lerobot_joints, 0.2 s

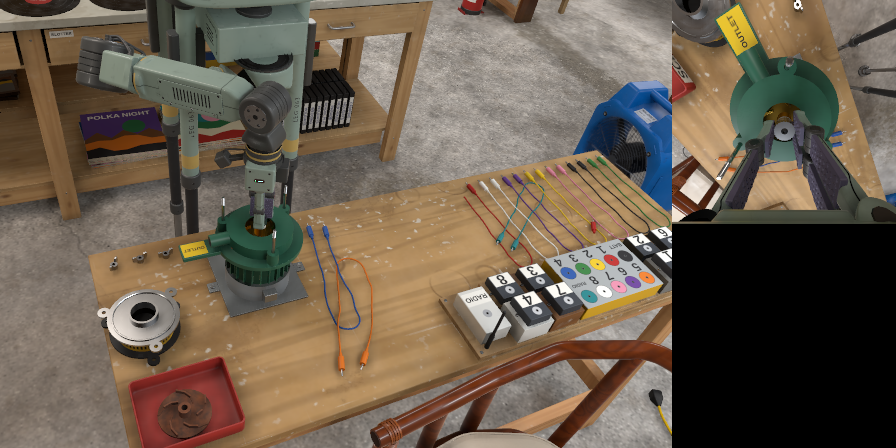R joints 88 111 -66 124 -59 96 159, 554 -114 186, 0 1 -100, -89 46 0, 23. Torso joints 614. Base. Camera 1357 -430 998, -62 38 -69, 41 90 13
{"j1.pos": 88.3, "j2.pos": 111.0, "j3.pos": -66.3, "j4.pos": 124.0, "j5.pos": -59.2, "j6.pos": 96.0, "j7.pos": 159.5, "grip.pos": 19, "t1.pos": 613.7, "forward.pos": 0.0, "left.pos": 0.0, "turn_left.pos": 0.0}

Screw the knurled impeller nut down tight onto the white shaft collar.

{"j1.pos": 88.4, "j2.pos": 111.1, "j3.pos": -66.3, "j4.pos": 124.0, "j5.pos": -59.1, "j6.pos": 95.9, "j7.pos": 159.9, "grip.pos": 32, "t1.pos": 613.7, "forward.pos": 0.1, "left.pos": 0.0, "turn_left.pos": 0.0}
